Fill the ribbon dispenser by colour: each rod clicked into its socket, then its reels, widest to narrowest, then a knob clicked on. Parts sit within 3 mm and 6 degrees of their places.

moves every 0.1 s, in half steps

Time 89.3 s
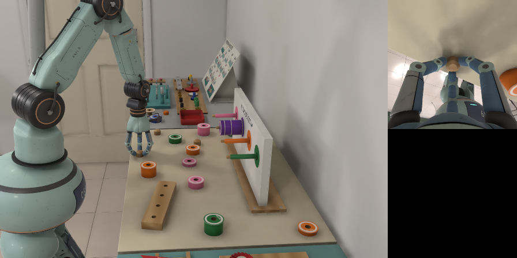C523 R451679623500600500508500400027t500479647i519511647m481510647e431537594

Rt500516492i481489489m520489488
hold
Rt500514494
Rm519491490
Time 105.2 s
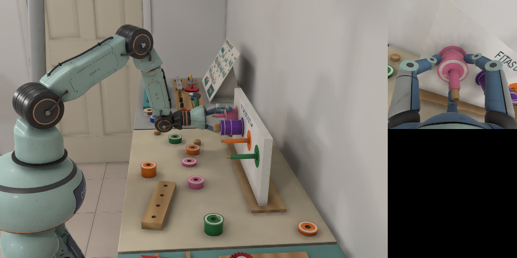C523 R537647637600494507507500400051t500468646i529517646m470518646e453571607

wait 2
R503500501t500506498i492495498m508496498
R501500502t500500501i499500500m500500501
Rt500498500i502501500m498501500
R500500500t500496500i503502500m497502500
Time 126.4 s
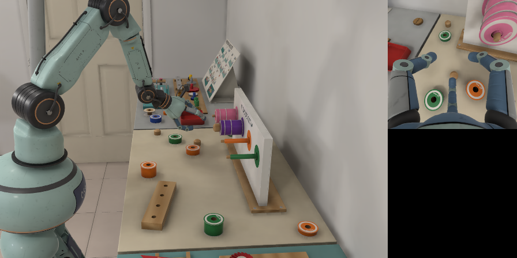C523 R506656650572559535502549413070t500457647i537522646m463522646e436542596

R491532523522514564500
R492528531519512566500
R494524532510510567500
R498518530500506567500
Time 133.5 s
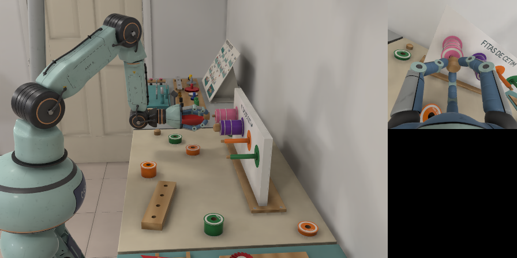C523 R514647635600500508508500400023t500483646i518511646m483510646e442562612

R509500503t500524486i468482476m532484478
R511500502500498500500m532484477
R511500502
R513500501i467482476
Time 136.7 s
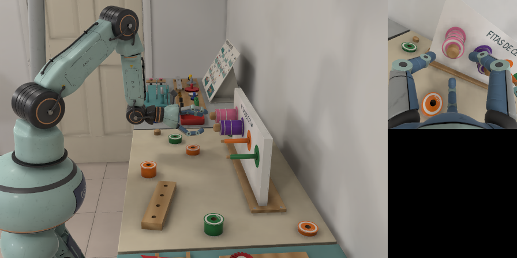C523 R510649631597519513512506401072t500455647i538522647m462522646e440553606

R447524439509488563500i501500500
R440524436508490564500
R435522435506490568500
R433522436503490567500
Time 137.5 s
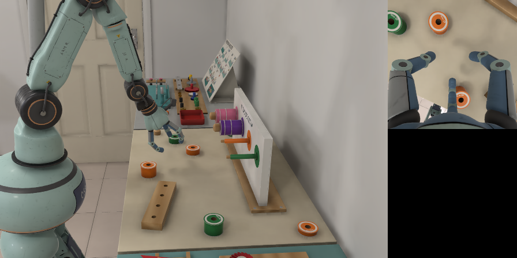C523 R480661604539590522511519402073t500455647i539522647m462522646e426526571

R430504421473498558500
R435504421470500550500
R454510439475500535500
R472516463485500521500
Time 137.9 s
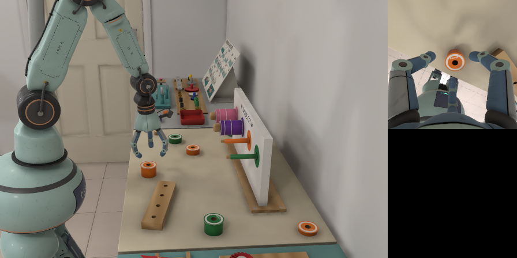C523 R465663587505600503508503400073t500455647i539522647m462522646e425524567

R488522484492500510500
R497522495
hold
hold
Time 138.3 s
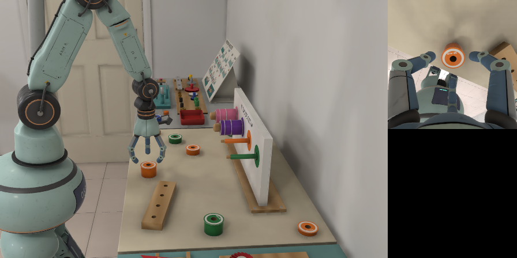C523 R463667585500600500508500400073t500455647i539522647m462522646e428526568

R500500500
hold
hold
R503514501
R503530501
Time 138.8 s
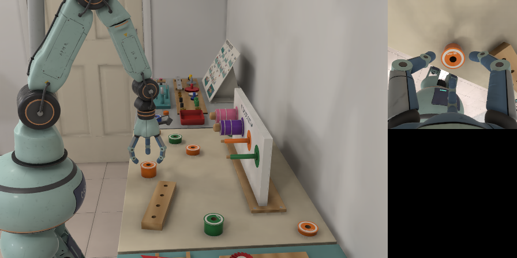C523 R463668585500600500508500400073t500455647i539522647m462522646e429527568

R502540499
R500542500
R500534500
R500522500500500500500
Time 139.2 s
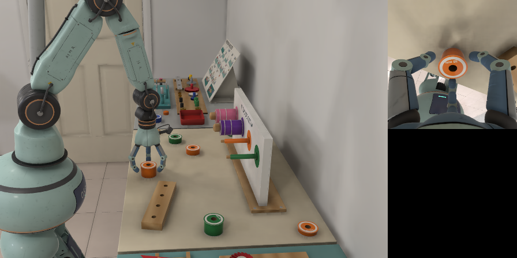C523 R464676585500600500508500400073t500455647i539522647m462522646e437532571

R500512500
hold
hold
hold
Rt500505500i496497500m504498500
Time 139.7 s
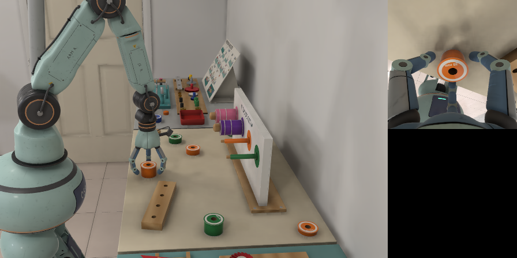C523 R464678585500600500508500400073t500455647i539522647m462522646e438533572

hold
Rt500505500i496497500m504498500
Rt500505500i495498500m504498500
Rt500505500i495498500m504498500
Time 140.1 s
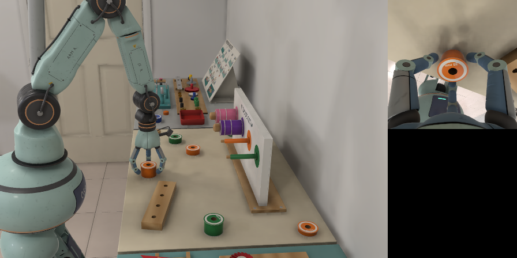C523 R464678585500600500508500400061t500462647i533519647m466520646e438533572

Rt500505500i495498500m504498500
Rt500505500i495497500m504498500
Rt500505500i495497500m504498500
Rt500500499i500499500m501499500
Rt500505499i494496498m505496499
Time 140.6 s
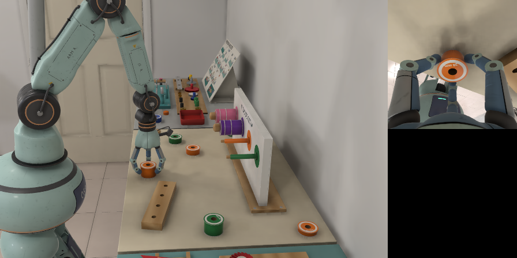C523 R464677585500600500508500400054t500466647i530518647m469518647e438533572

Rt500510497i488493495m511493496
Rt500514496i483491494m516491495
Ri484491494
Rm515492495
Rt500512496
hold
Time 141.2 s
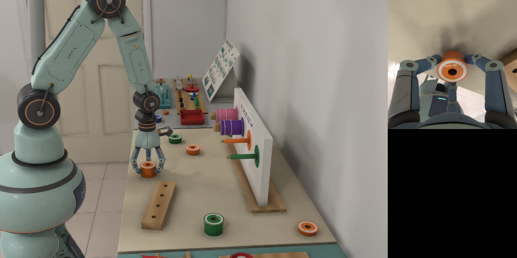C523 R464678585500600500508500400051t500467646i529517646m471517646e438533572

hold
R503486501502500499500
R508474502504502495500
R529474500510504482500
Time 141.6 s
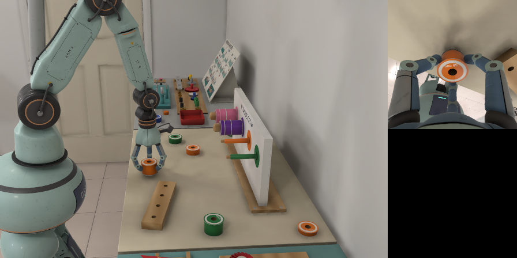C523 R465674586504600502507502400051t500467646i529517646m471517646e436531571

R553478501516506469500
R574478497519508455500
R587476494519510445500
R591474489516512440500
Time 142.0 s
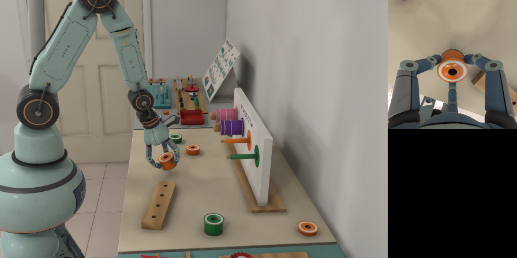C523 R483669586538591515504514401051t500467646i529517646m471517646e433529567

R591474487512512438500
R586478485505510437500
R578480485501508435500
R567480483497506436500
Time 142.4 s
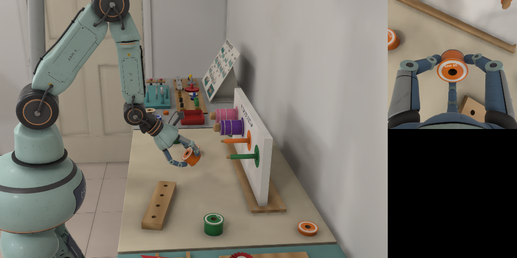C523 R502663582576564514504517402051t500467646i529517646m471517646e442535568

R555476482492504436500
R539470480489502435500
R526462478489502435500
R514458477488502441500
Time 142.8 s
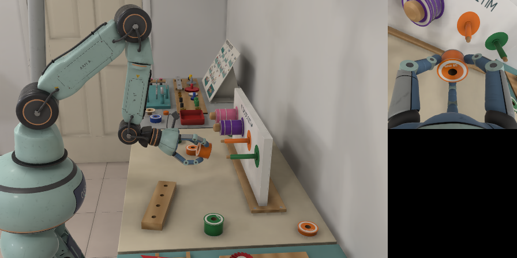C523 R511654578597524509508507401051t500467646i529517646m471517646e457551572

R506458480488502448500
R509468487492502462500
R516478492497500476500
R519490497499500487500
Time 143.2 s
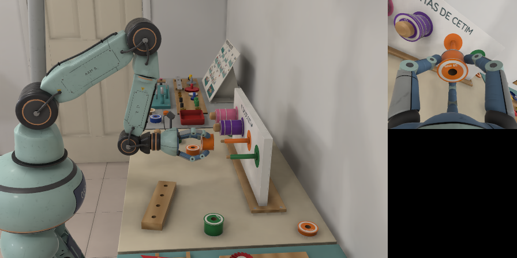C523 R513647575600501508508500400051t500467646i529517646m471517646e464560572

R519498500
hold
hold
hold
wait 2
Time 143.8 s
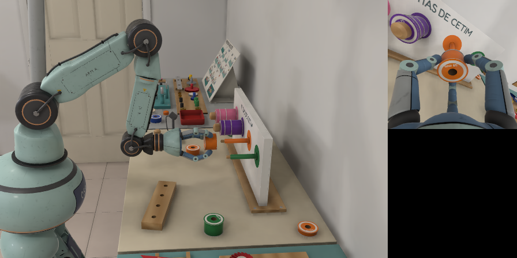C523 R515647575600500508508500400051t500467646i529517646m471517646e465561571

R513500501i485490495
R525500503
R533500503
R535500503
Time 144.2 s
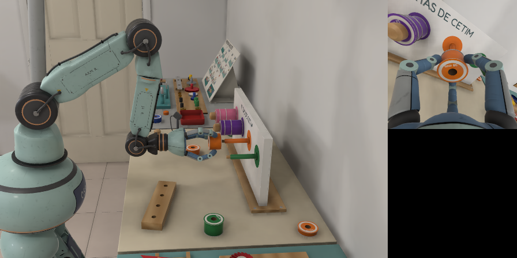C523 R520647575600500508508500400051t500467646i529517646m471517646e464561571

R540500503
R547500503
R559500503
R567500504
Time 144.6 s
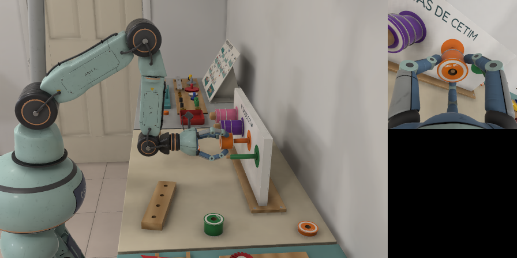C523 R530647576600499508508500400051t500467646i529517646m471517646e465561569

R560500504
R547500503
R530500502
R518500503
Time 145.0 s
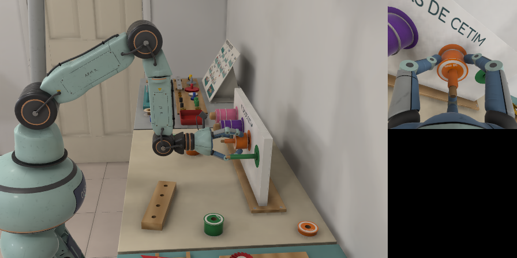C523 R541647577600500508508500400051t500467646i529517646m471518646e465562568

R510500501
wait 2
R500500500t500506499i492495498m508495498
Rt500501500i499500500m501500500
R500500500t500498500i502501500m498501500
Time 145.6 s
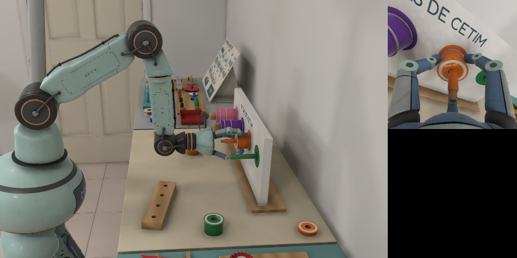C523 R542647577600500508508500400052t500467647i530517647m470518646e466562568

R498500501t500496500i503502500m496502500
R497500499t500489500i509505500m491505500
R494500499t500490500m491505500
R480500499m495503500
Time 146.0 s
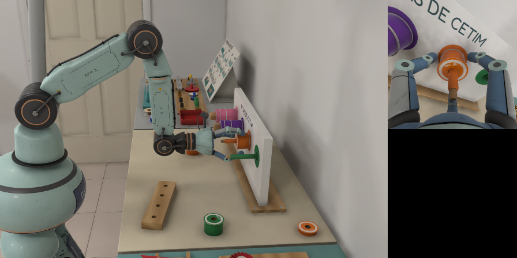C523 R541647577600500508508500400070t500457647i537521647m463522646e465561568

R463498498498500501500t500498500i502501500
R457492497495506508500
R457486497490514518500m500499500
R448484497481520534500
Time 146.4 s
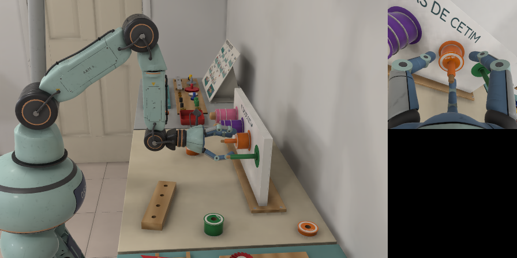C523 R533645576600507503503497400074t500455647i539522647m461523646e461555571

R435488502474520548500
R424500515472506556500
R420514528474490559500
R425524543476476558500
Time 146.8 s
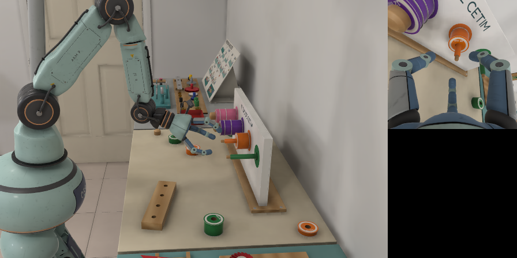C523 R517646579590543493504476403074t500455647i539522647m461522646e442536573

R436530556481464555500
R448534567483454551500
R458536572487450546500
R469538582493448548500
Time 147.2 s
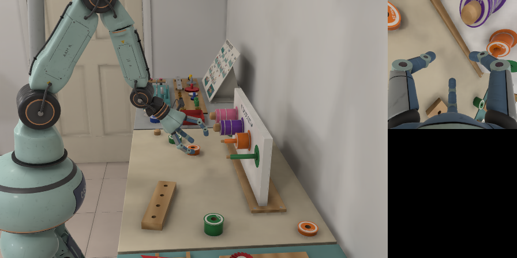C523 R504655593568572510542471414074t500455647i539522647m461522646e432529571

R479538585495450551500
R494536580495462551500
R507530574491478553500
R518520572489502553500
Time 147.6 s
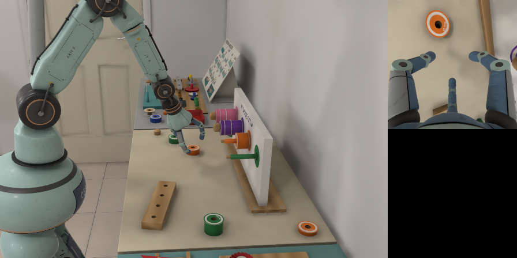C523 R501663610532593520572490431074t500455647i539522647m461522646e438533574

R524508568483522547500
R518500569483538540500
R509492573484546531500
R500496562490540521500
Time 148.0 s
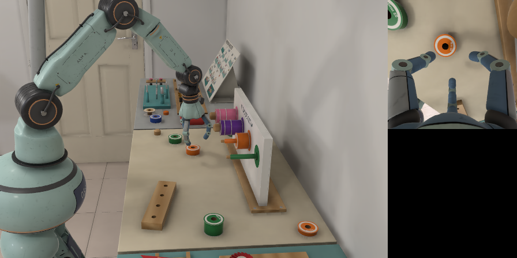C523 R504663625506600503554500416074t500455647i539522647m461522646e445544586

R496508545494528513500
R496516524497516507500
R497520507
R497514499
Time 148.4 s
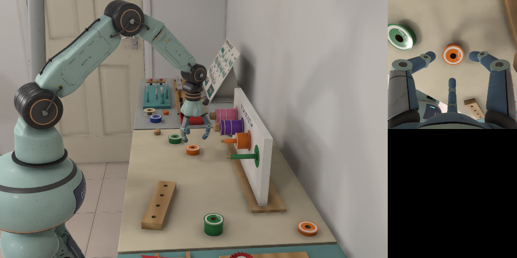C523 R503666631500600500541500409074t500455647i539522647m461522646e448550591

hold
R500500500
hold
hold
R502518499502500496500
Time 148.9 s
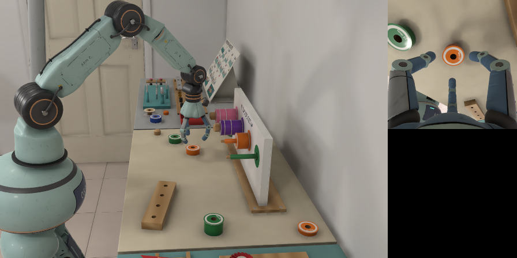C523 R503667631501600500542500409074t500455647i539522647m461522646e448550591

R502538499504500495500
R502548499504500495500
R500548500504500495500
R500540500
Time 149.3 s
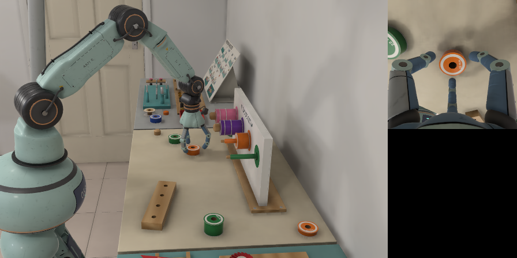C523 R503677631504600503542501409074t500455647i539522647m461522646e451553592

R500528500
R500514500
hold
hold
Rt500505500i496497500m504498500
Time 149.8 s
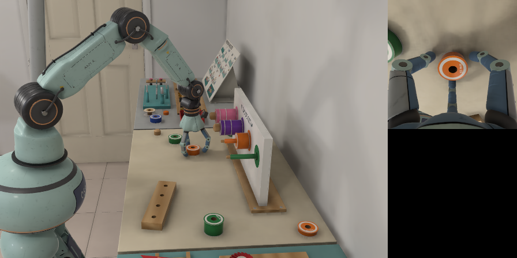C523 R503680631504600503542501409073t500455647i539522647m461522646e452555593

hold
Rt500505500i495497500m504498500
Rt500505500i495498500m504498500
Rt500505500i495498500m504498500
